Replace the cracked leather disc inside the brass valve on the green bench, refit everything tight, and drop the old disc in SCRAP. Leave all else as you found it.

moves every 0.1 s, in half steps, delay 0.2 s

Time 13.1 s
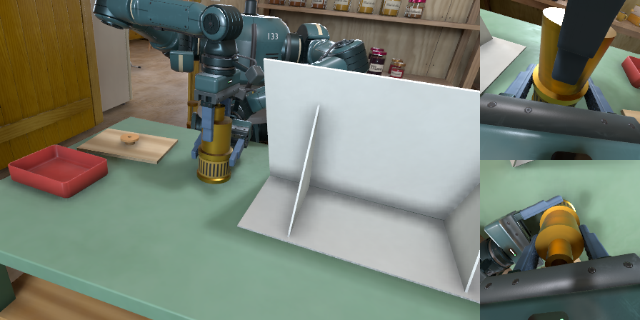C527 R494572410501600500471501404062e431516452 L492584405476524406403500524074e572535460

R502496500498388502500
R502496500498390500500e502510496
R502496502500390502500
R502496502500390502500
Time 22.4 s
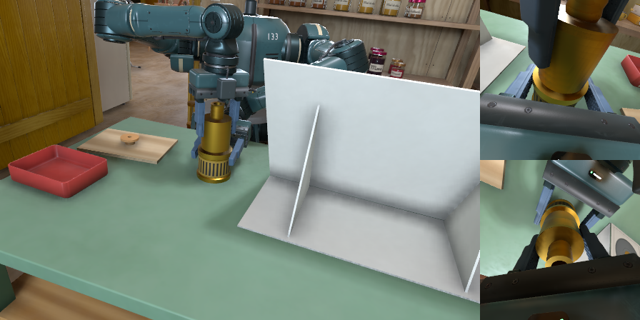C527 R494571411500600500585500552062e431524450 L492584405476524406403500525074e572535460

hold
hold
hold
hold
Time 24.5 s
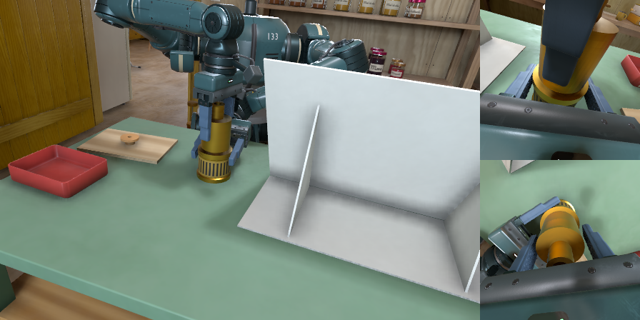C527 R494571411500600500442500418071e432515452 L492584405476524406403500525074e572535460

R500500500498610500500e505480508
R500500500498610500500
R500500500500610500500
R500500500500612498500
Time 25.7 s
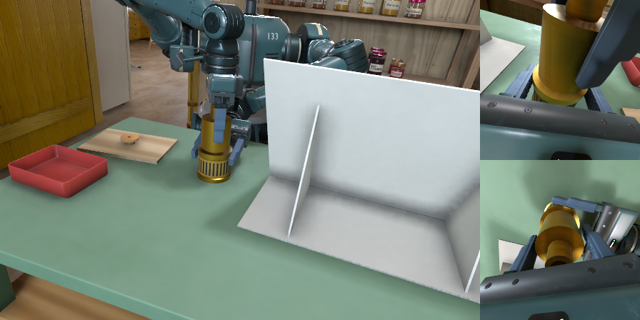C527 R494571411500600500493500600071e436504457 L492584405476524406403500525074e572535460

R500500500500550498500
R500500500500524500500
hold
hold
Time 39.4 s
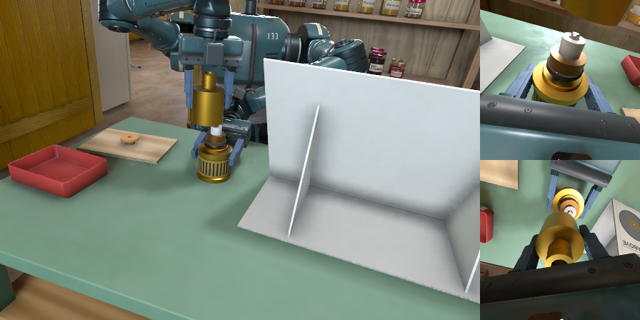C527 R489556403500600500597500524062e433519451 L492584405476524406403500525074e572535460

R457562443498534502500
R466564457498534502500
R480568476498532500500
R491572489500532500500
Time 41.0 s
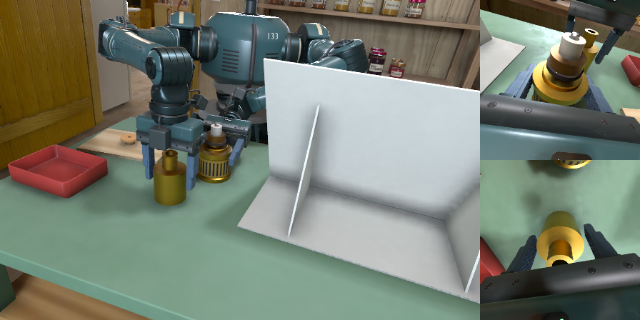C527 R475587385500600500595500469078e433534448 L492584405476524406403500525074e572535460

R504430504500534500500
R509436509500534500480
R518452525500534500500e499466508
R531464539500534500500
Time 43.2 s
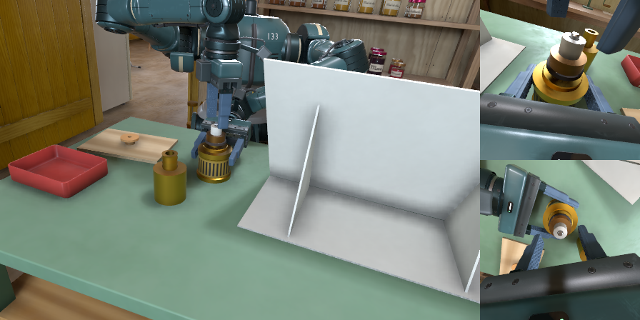C527 R494565411500600500541500409058e432519451 L492584405476524406403500525074e572535460

R500518500
R500536500
R498544500
R498538500
R500524500
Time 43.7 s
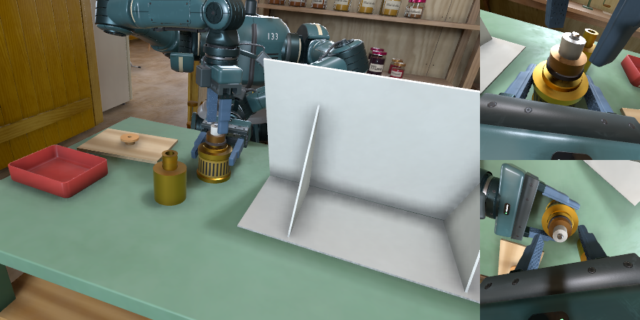C527 R494568411500600500541500409058e431521451 L492584405476524406403500525074e572535460

hold
hold
R500500500500500500479
hold
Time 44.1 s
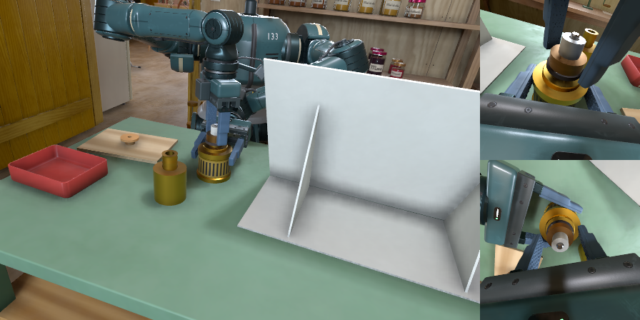C527 R494574411500600500541500409058e431523450 L492584405476524406403500525074e572535460

hold
hold
hold
hold
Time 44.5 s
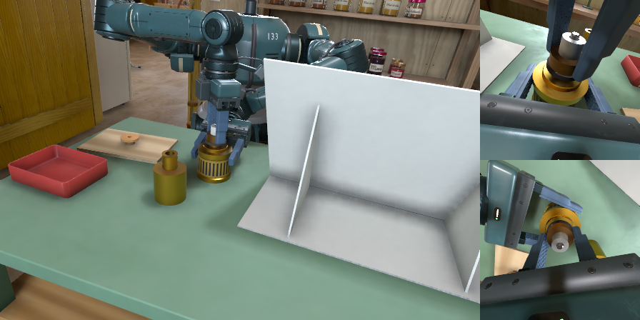C527 R494574411500600500541500409040e431523450 L492584405476524406403500525074e572535460

R500492500500500500496
R500482500
R500470500
R500462500
R500454500
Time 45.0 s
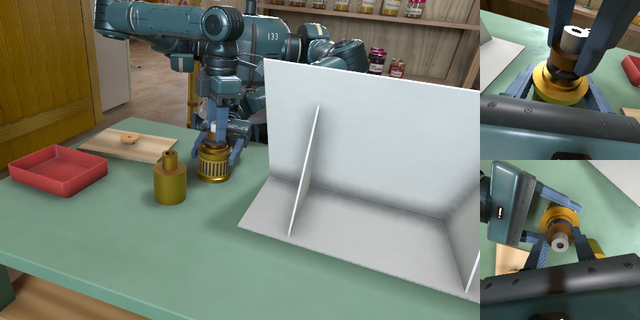C527 R494571411500600500541500409040e431522450 L492584405476524406403500525074e572535460

R496452500
R480462504
R461482509
R431508516e436502524
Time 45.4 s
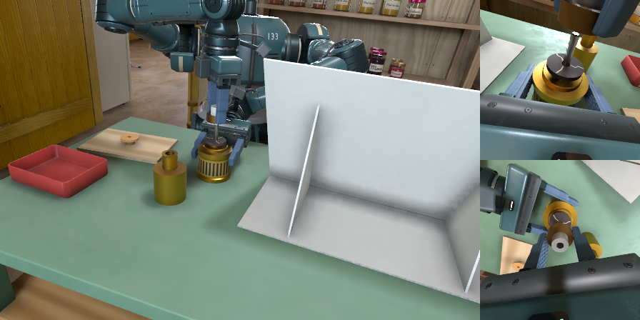C527 R494562411500600500542500409040e431519451 L492584405476524406403500525074e572535460

R412530522e417512533
R412550522
R423562521
R449570514
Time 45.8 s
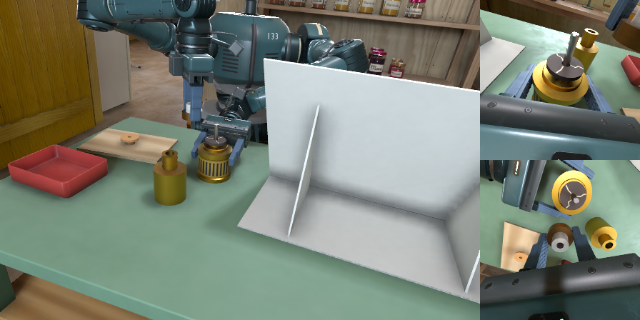C527 R478565415500600500541500409040e419519456 L492584405476524406403500525074e572535460

R473576508
R488580503
R496580500
R500568500
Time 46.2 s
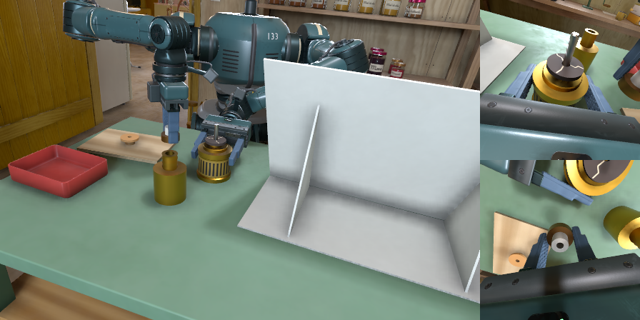C527 R469581417500600500541500409040e408527461 L492584405476524406403500525074e572535460

R500552500
R500530500
R500518500
hold
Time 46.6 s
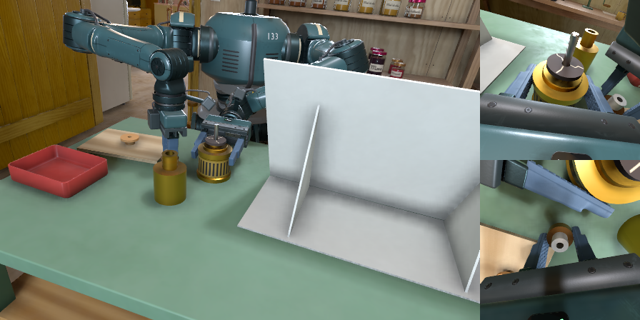C527 R468594417500600500541501409040e407533460 L492584405476524406403500525074e572535460

R500504500
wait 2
R500502500500500500517
R500498500
R500482500e500486502
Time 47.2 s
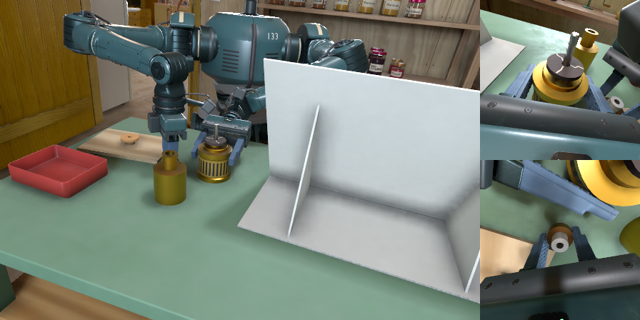C527 R468595417500600500541500409040e407534460 L492584405476524406403500525074e572535460

R500460500e500476504
R502434500
R504414500500500500505
R522410494
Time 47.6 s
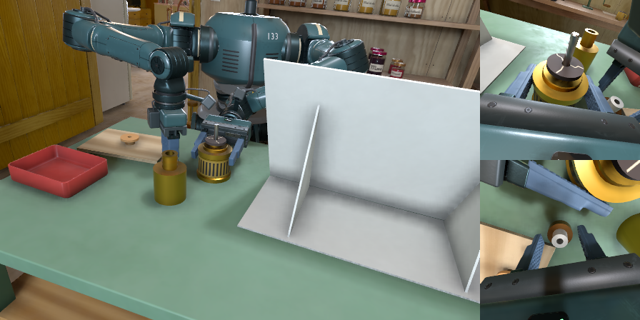C527 R468591417500600500541500409057e407531461 L492584405476524406403500525074e572535460

R543416488
R567430482
R581444481
R583452481
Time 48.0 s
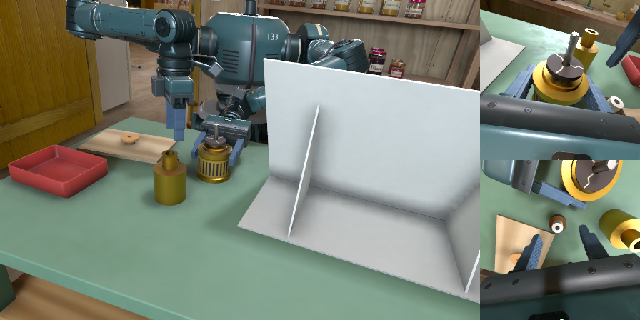C527 R473573416500600500542500409062e412524459 L492584405476524406403500525074e572535460

R579458479
R557486485e553484485
R533512491
R512516497
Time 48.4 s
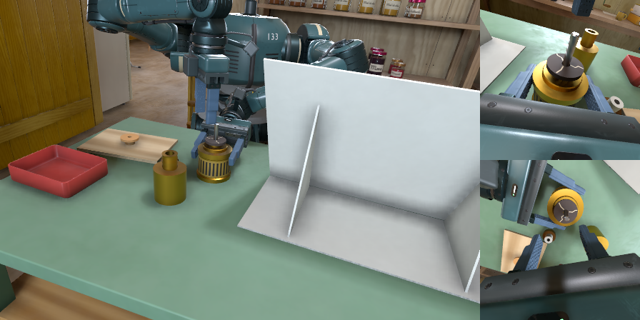C527 R490562412500600500542501409062e428519453 L492584405476524406403500525074e571535460

hold
hold
hold
R500514500
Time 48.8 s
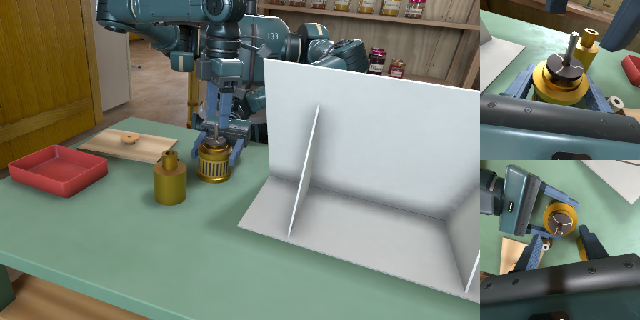C527 R494564411500600500541500409062e432518451 L492584405476524406403500525074e572535460

R500530500
R498540500
R498542500
R500540500
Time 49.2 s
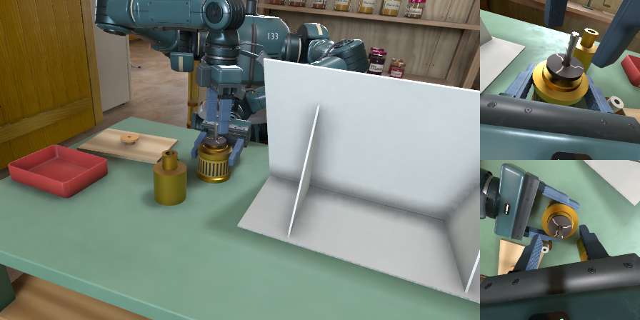C527 R494568411500600500542500409062e431520451 L492584405476524406403500525074e572535460

R500534500
R500520500
hold
hold
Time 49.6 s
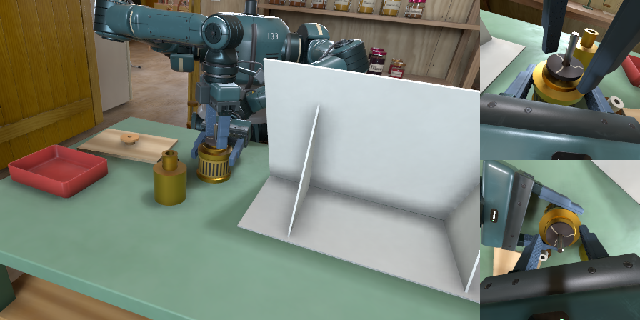C527 R494576411500600500541500409062e430523450 L492584405476524406403500525074e572535460

R500498500500500500481
hold
R500500500
hold
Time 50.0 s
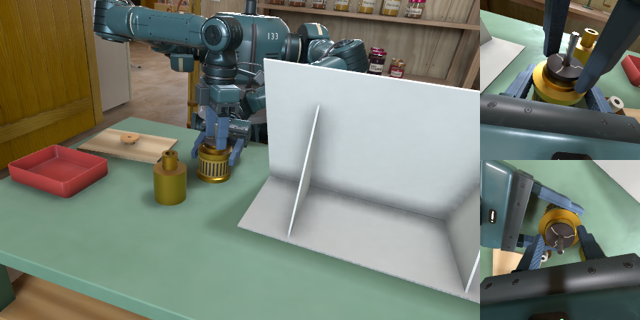C527 R494576411500600500541500409051e430524450 L492584405476524406403500525074e572535460

hold
hold
R500492500
R500482500
R500468500
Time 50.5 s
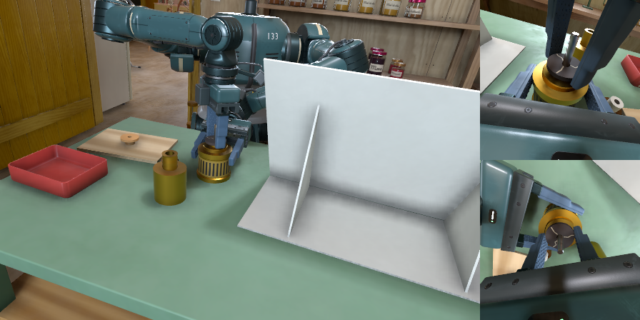C527 R494576411500600500541500409044e430524450 L492584405476524406403500525074e572535460

R500458500
R500450500
R498450498
R484462497
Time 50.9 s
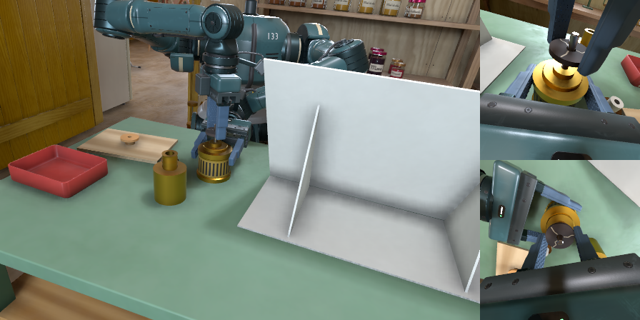C527 R494570411500600500541500409044e431521451 L492584405476524406403500525074e572535460

R464482497
R437510495
R417532493
R407544494e428520528
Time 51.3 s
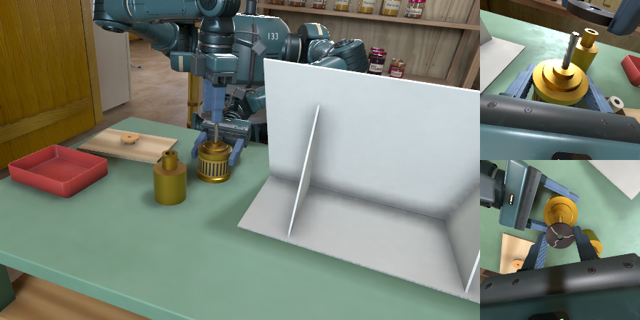C527 R490562410500600500542500409044e429518452 L492584405476524406403500525074e571535460

R405544494
R405542492
R407546492
R421552495
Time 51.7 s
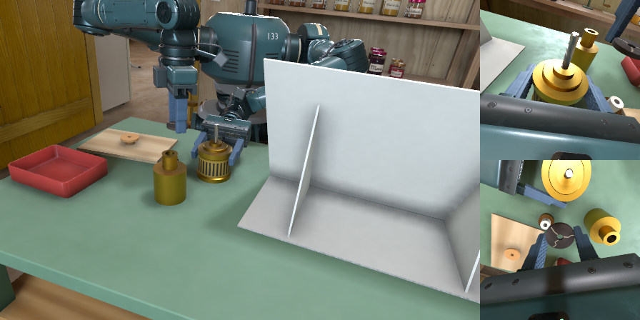C527 R472570409500600500541500409044e415523458 L492584405476524406403500525074e572535460

R435560496
R460568497
R482570500
R496560500
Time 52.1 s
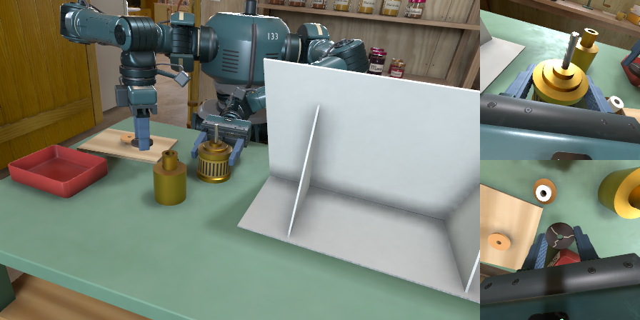C527 R454581407500600500542500409044e404529463 L492584405476524406403500525074e572535460

R500544500
R500528500
R500518500
hold
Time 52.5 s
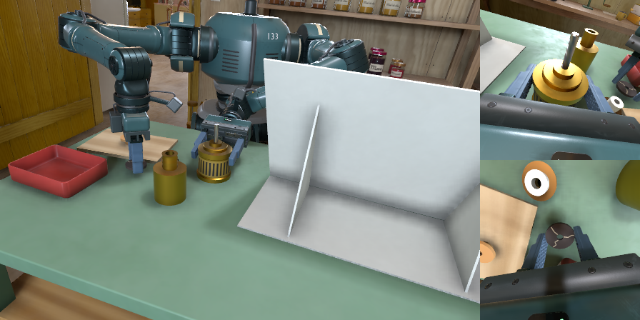C527 R452594407500600500541500409044e402534464 L492584405476524406403500525074e572535460

hold
R502500500500500500514
R502496500
R500480500500502500500e502484500
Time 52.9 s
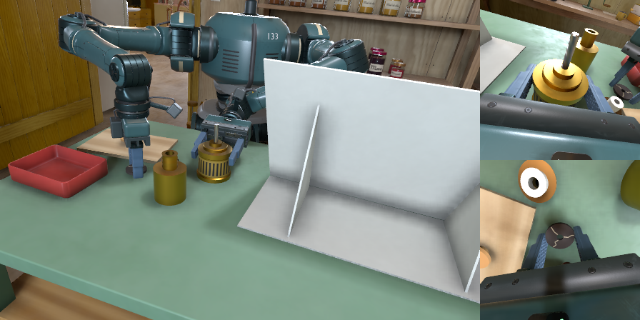C527 R452596407500600500541500409044e402535464 L492584405476524406403500525074e572535460

R498458504500506500500
R490442525500510500500
R478440550500512500507
R468460575500512500500
